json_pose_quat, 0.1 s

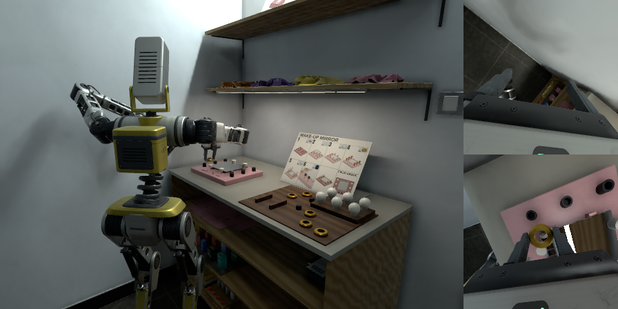R 589 -113 94, 23 18 -96, 63 -78 0, 47. L 393 286 168, 12 32 -94, 94 -34 0, 110. Base. Camera -1018 -482 493, 96 14 -22, 14 -99 -1
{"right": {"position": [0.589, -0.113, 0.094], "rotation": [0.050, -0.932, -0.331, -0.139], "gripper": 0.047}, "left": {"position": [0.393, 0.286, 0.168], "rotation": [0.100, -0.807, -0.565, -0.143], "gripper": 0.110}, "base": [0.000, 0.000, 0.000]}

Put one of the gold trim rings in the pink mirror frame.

{"right": {"position": [0.607, -0.080, 0.086], "rotation": [0.049, -0.932, -0.331, -0.142], "gripper": 0.037}}
